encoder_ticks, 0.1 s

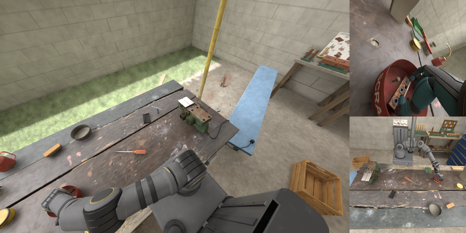R joints -84 74 -40 65 -124 -19 157, 373 527 824, 11 -8 -99, 59 81 0, 27, tips 14 12 91, 13 68 91, 6 36 58. Torso joints 593. Base. Head -38 52. Camera -2 114 1559, 49 -39 -78, -62 -78 0
1090,2885,1591,2792,635,1830,3831,27,14,12,91,13,68,91,6,36,58,593,0,0,2048,1612,2634

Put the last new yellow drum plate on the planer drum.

1085,2876,1585,2800,635,1823,3830,28,14,12,91,13,68,91,6,36,62,593,0,0,2048,1613,2634
